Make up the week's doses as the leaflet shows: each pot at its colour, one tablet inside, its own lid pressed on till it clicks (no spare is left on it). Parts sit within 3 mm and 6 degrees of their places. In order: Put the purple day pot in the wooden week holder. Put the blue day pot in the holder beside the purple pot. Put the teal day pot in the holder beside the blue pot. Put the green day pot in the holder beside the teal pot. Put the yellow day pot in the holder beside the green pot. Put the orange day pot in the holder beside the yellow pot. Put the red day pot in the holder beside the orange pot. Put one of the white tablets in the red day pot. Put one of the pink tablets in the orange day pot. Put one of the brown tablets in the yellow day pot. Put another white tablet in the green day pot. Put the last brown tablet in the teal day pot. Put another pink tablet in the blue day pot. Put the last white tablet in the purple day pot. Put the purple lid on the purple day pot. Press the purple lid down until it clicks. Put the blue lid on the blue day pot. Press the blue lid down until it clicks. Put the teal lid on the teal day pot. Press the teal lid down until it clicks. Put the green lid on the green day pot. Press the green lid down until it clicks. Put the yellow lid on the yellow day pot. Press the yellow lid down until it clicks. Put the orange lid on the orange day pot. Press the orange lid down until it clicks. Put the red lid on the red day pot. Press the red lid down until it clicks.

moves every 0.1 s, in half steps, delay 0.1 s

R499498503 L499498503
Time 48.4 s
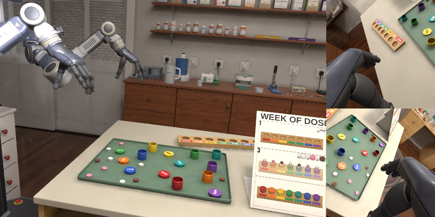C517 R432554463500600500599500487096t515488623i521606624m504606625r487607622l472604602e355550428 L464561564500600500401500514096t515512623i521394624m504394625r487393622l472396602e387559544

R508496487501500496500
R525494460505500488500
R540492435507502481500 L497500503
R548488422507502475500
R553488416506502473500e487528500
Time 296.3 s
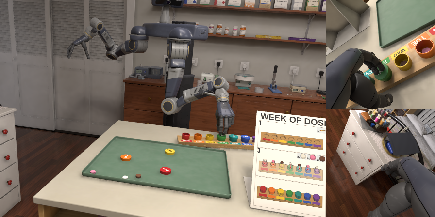C517 R367554688500600500407500464096t515488623i521606624m504606625r487607622l472604602e410548757 L575615554501600494491506599049t515486625i524421624m506422623r490460566l478461559e518604611

L504516503i500500502
L502502500m500498503
L503490496
L506492469
L507498444
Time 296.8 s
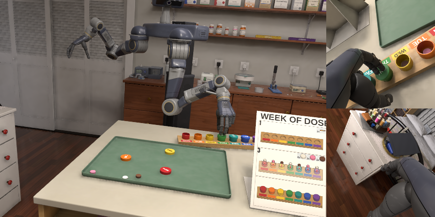C517 R368554687500600500407500464096t515488623i521606624m504606625r487607622l472604602e410548757 L576613552500600499491501600050t515486625i523421626m506420627r490460566l478461559e519604604

L504506456m500501499
L503512484
L504514501
L502514502
hold
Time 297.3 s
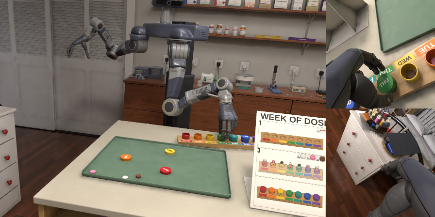C517 R368554687500600500407500464096t515488623i521606624m504606625r487607622l472604602e410548757 L577616546500600500491500600050t515486625i523421626m506421626r490460566l478461559e519603602

hold
L502500500
hold
Lt500496500i500505500m500505500
Lt500495500m500506500
Lt500494500i500506500m500506500
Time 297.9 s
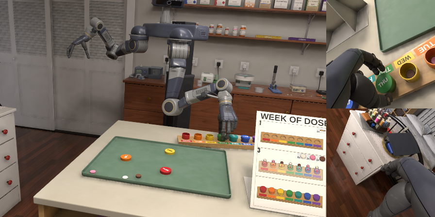C517 R368554687500600500407500464096t515488623i521606624m504606625r487607622l472604602e410548757 L577617546500600500491500600043t515483625i523425626m506425626r490460566l478461559e519603602

Lt500495500i500507500m500506500
Lt500500499i500507500m500506500
Li500502499m500503499
Lt501493499i500503499
Lt501486498i500503499m500502499r500499498l501499498
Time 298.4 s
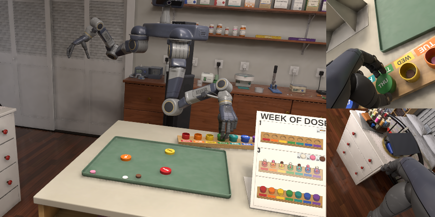C517 R368554687500600500407500464096t515488623i521606624m504606625r487607622l472604602e410548757 L577617546500600500491500600037t515482624i524430625m506430625r490460566l478461559e519603602

Lt501484498i499505499m500504499r500500497
L502494502i499506499r500500497l501499497
L502488500t501487498m500506498r500500497
L502484500t501488498i499507499r500500497l500500498
L502482500r500500497l500500498
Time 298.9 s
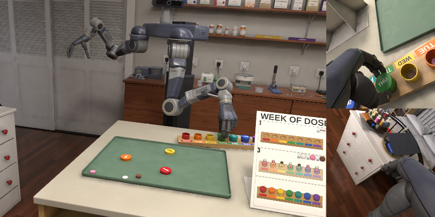C517 R368554687500600500407500464096t515488623i521606624m504606625r487607622l472604602e410548757 L576615546500600500491500600035t515479624i524429626m507429625r491460561l479460556e520603601

L502486500
L502492500i499507498r500500497l500499498
hold
Lr499499498l500499498
hold
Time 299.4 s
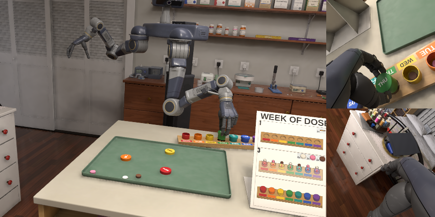C517 R368554687500600500407500464096t515488623i521606624m504606625r487607622l472604602e410548757 L577613546500600500491500600035t515480625i524430625m507430625r490460558l479459553e520602599

hold
Lr500499499l500499499
hold
L504502503
L503504505r500498499
L503508505
L502512502
L500518500
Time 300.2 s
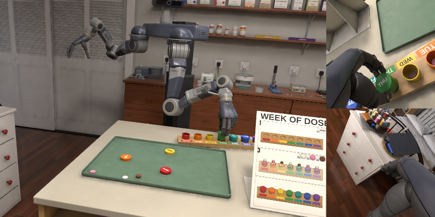C517 R368554687500600500407500464096t515488623i521606624m504606625r487607622l472604602e410548757 L577614546500600500491500600035t515480625i524430625m507430625r490457556l478458551e520603600

L500518500
L502512500
hold
hold
hold
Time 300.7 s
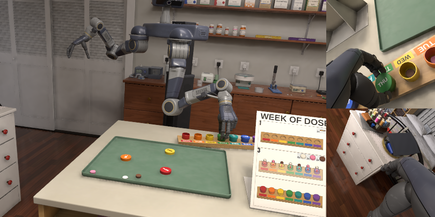C517 R368554687500600500407500464096t515488623i521606624m504606625r487607622l472604602e410548757 L577617546500600500491500600035t515480625i524429625m507430625r490457556l478458551e519603602

Lt501494499i500503499m500503499
Lt500501500i500501500m500501500
Lt500501500i500499500m500498500
Lt500502500i500497500m500497500
Lt500503500i500496500m500496500
Lt500507500i500492500m500492500r500501502l500501501
Lt500505500r500504503l501502505
Lt500502500r500501505l500501503
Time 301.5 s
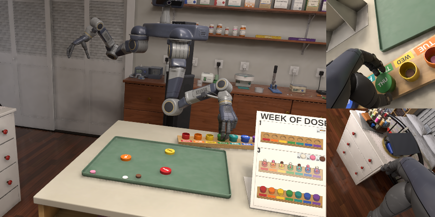C517 R368554687500600500407500464096t515488623i521606624m504606625r487607622l472604602e410548757 L577617546500600500491500600049t515486625i524422625m507422625r490458557l478458552e519603602

Lr500501503l501502503
Lr500499505l501502503
L496488497l501501504
L485468491r500499503l500500503
L463462479r500500502
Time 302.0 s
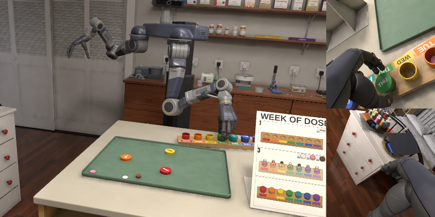C517 R368554687500600500407500464096t515488623i521606624m504606625r487607622l472604602e410548757 L576615546500600500491500600052t514487625i524420625m507420625r490459564l479461558e519603601

L438474464l500500501
L421488454r500501501
L416496451
L418500452
L418500452
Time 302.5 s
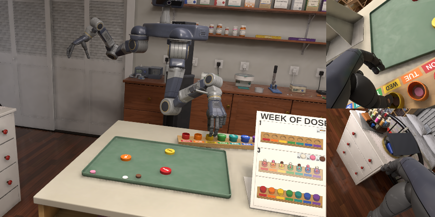C517 R368554687500600500407500464096t515488623i521606624m504606625r487607622l472604602e410548757 L557610535500600500491500600052t515487625i524420625m507420625r490459566l479461560e516604607

L418500452
L418500452
L416500451
L416500451e477496481
L418504452
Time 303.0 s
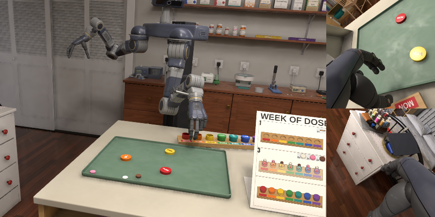C517 R368554687500600500407500464096t515488623i521606624m504606625r487607622l472604602e410548758 L533610521500600500491500600052t515487625i524420625m507420625r490460566l479461560e512603605

L421510454
L436522463
L458536476
L480532488
L494516497
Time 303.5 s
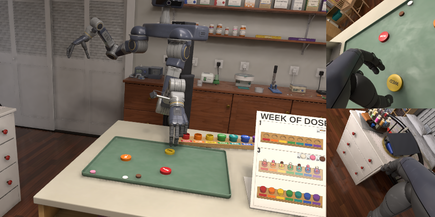C517 R368554687500600500407500464096t515488623i521606624m504606625r487607622l472604602e410548758 L516616511500600500491500600052t515487625i524420625m507420625r490460566l479461560e509603604

hold
hold
hold
L502516498
L502534498
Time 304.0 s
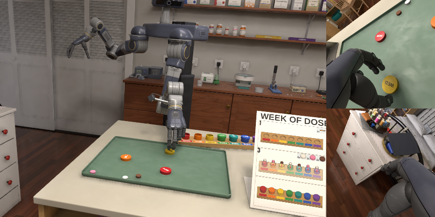C517 R368554687500600500407500464096t515488623i521606624m504606625r487607622l472604602e410548758 L516619511500600500491500600052t515487625i524420625m507420625r490460566l479461560e510603605

L502534498
L502524500
L502512500
hold
hold
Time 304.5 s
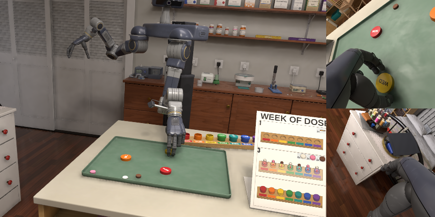C517 R368554687500600500407500464096t515488623i521606624m504606625r487607622l472604602e410548758 L516624511500600500491500600052t515487625i524420625m507420625r490460566l479461560e511604608

Lt501496500i500504500m500504500
Lt500495500i500505500m500505500
Lt500495500i500505500m500505500
Lt500495500i500505500m500505500
Lt500495500i500505500m500505500
Lt500495500i500505500m500505500
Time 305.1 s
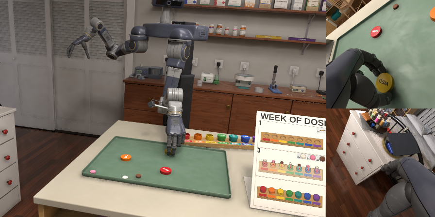C517 R368554687500600500407500464096t515488623i521606624m504606625r487607622l472604602e410548758 L516624511500600500491500600039t515481625i524428625m507428625r490460566l479461560e511604608

Lt500499500i500505500m500505500
Lt500496499i499501499m500501499
Lt501490498i499503499m500503499r500500499l500500498
Lt501483497i499505499m500505498r500500497l501500497
L502496500i499507499
L502474500t501485497i499508499m499507498r500500497l501499497
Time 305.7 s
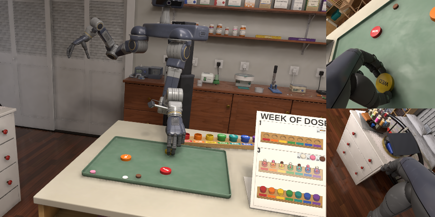C517 R368554687500600500407500464096t515488623i521606624m504606625r487607622l472604602e410548758 L516624511500600500491500600035t515479624i524429625m507429625r490460564l479461557e511604607

L506448503m499508498r500500497
L527438519i499508498l500500498
L554444539r500500497l500500498
L571464552
L582486560r500499497l500499498
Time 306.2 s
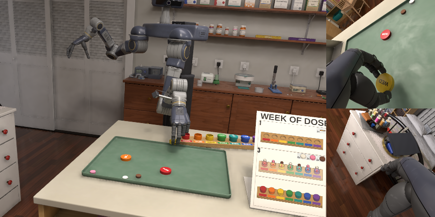C517 R368554687500600500407500464096t515488623i521606624m504606625r487607622l472604602e410548758 L523611516500600499491501600035t515479624i524430625m506430625r491460559l479460554e511603606

L586498563
L586500563
L586500563r499499499l500499499
L584500563
L582500560
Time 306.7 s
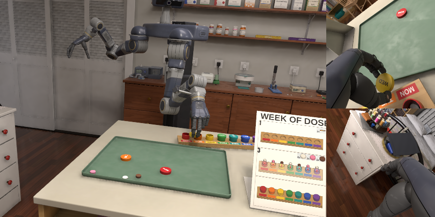C517 R368554687500600500407500464096t515488623i521606624m504606625r487607622l472604602e410548758 L546611533500600499491501600035t515479624i524430625m506430625r490458557l478459552e516605613

L577500555r500499499
L563502545
L543500531
L523500517
hold
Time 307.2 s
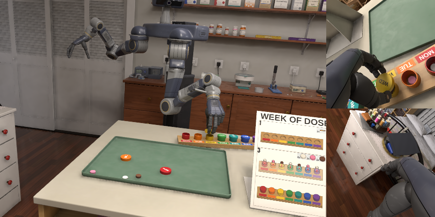C517 R368554687500600500407500464096t515488623i521606624m504606625r487607622l472604602e410548757 L562610545500600499491500600035t515479624i524430625m506430625r490457556l478458551e517605611

hold
hold
hold
L501508504488500498500
L500514508476502497500
L502514513470500498500
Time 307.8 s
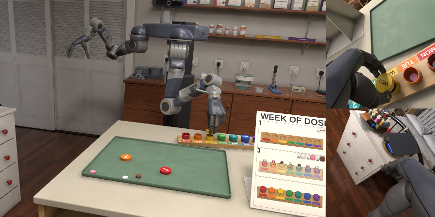C517 R368554686500600500407500464096t515488623i521606624m504606625r487607622l472604602e410548757 L562612546501600494492506599035t515479624i524430625m506430625r490457556l478458551e518605621

L502510513470500498500
L500510508482500499500t500485497
L502510502
L501508494
L504504491
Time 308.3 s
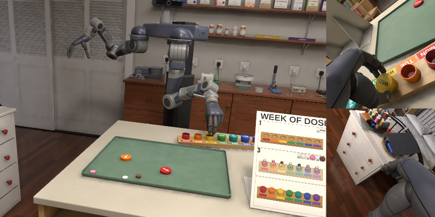C517 R368554687500600500407500464096t515488623i521606624m504606625r487607622l472604602e410548757 L562614547502597478492522597035t514479624i524430625m506430625r490457556l478458551e520603639

L504502491510500502500
L503504494522500502500
L501506494530500502500
L503506494530500502500
L501504496518500501500
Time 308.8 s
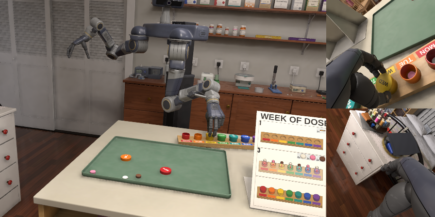C517 R368554687500600500407500464096t515488623i521606624m504606625r487607622l472604602e410548757 L562616546501600494492506599035t514479624i524430625m506430625r490457556l478458551e517605619

hold
L502500502502500500500
hold
hold
L502500498
